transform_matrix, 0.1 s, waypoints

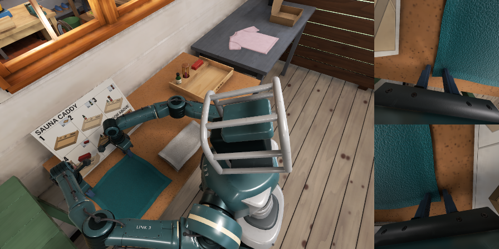R 560 16 14, -7 1 -100, 98 -17 -8, 30. L 604 253 14, -6 1 -100, -98 18 6, 30. Base. Camera 31 331 883, 29 -54 -79, -91 -41 -5
right matrix: 0.168 0.983 -0.074 0.560 0.986 -0.168 0.014 0.016 0.001 -0.075 -0.997 0.014; gripper: 0.030
left matrix: -0.177 -0.982 -0.060 0.604 -0.984 0.177 0.010 0.253 0.001 0.061 -0.998 0.014; gripper: 0.030
base: 0.000 0.000 0.000

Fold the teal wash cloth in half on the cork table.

right matrix: 0.168 0.983 -0.072 0.558 0.986 -0.168 0.013 0.015 0.001 -0.073 -0.997 0.012; gripper: 0.021
left matrix: -0.185 -0.981 -0.057 0.602 -0.983 0.184 0.009 0.254 0.001 0.058 -0.998 0.012; gripper: 0.020
